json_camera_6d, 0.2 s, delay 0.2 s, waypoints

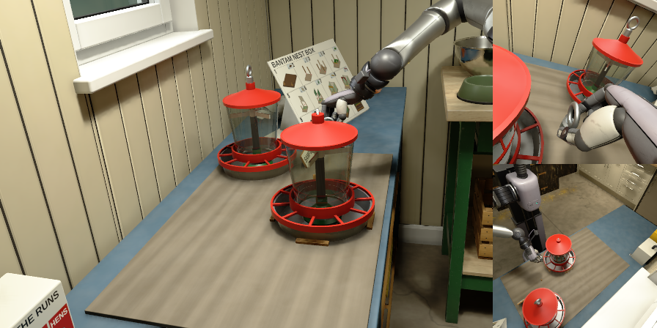R 196 -79 1161, -25 97 3, -72 -21 66, 5, tips 12 25 104, 13 48 105, 5 37 55, -8 34 50. Base. Camera 569, -10 -92 -39
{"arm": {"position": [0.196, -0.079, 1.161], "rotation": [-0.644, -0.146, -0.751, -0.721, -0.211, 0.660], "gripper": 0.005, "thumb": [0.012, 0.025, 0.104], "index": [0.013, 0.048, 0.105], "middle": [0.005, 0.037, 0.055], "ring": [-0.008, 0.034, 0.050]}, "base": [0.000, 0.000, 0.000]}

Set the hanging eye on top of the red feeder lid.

{"arm": {"position": [0.173, -0.162, 1.078], "rotation": [-0.490, -0.111, -0.864, -0.855, -0.130, 0.502], "gripper": 0.000, "thumb": [0.015, 0.047, 0.096], "index": [0.017, 0.028, 0.096], "middle": [0.005, 0.037, 0.053], "ring": [-0.008, 0.035, 0.048]}, "base": [-0.001, 0.000, 0.000]}
